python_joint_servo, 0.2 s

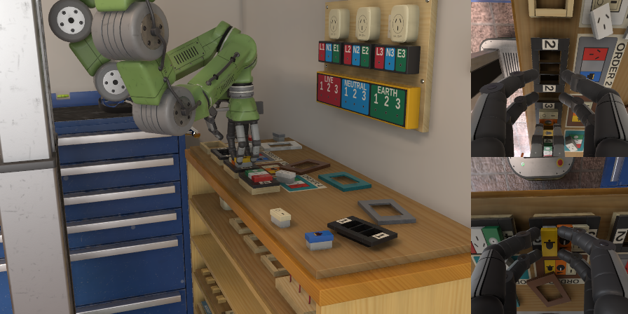R joints -41 3 13 98 117 150 69, 374 54 64, 1 -1 -100, 0 100 -1, 22, tips 18 -19 147, 18 19 146, -18 20 146, -18 -19 146. L joints 0 -31 51 95 117 152 -64, 375 200 94, 0 0 -100, 100 -1 0, 30, tips 18 23 147, 18 -23 147, -18 -23 147, -18 23 147. Torso joints 819. Base. Camera -22 -1155 391, 29 92 -25, 95 -30 -2
right.servo_j([-0.717, 0.058, 0.220, 1.708, 2.049, 2.617, 1.207])
right.gripper.move(0.022)
right.move_thumb(0.018, -0.019, 0.147)
right.move_index(0.018, 0.019, 0.146)
right.move_middle(-0.018, 0.020, 0.146)
right.move_ring(-0.018, -0.019, 0.146)
left.servo_j([0.008, -0.550, 0.883, 1.659, 2.037, 2.652, -1.124])
left.gripper.move(0.030)
left.move_thumb(0.018, 0.023, 0.147)
left.move_index(0.018, -0.023, 0.147)
left.move_middle(-0.018, -0.023, 0.147)
left.move_ring(-0.018, 0.023, 0.147)
torso.move(0.819)
base.move(0.000, 0.000, 0.000)

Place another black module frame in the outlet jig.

right.servo_j([-0.717, 0.057, 0.220, 1.709, 2.050, 2.615, 1.209])
right.gripper.move(0.026)
right.move_thumb(0.018, -0.020, 0.147)
right.move_index(0.018, 0.022, 0.146)
right.move_middle(-0.018, 0.021, 0.146)
right.move_ring(-0.018, -0.020, 0.146)
left.servo_j([0.008, -0.551, 0.883, 1.660, 2.037, 2.652, -1.125])
left.gripper.move(0.032)
left.move_thumb(0.018, 0.024, 0.146)
left.move_index(0.018, -0.024, 0.147)
left.move_middle(-0.018, -0.024, 0.147)
left.move_ring(-0.018, 0.024, 0.147)
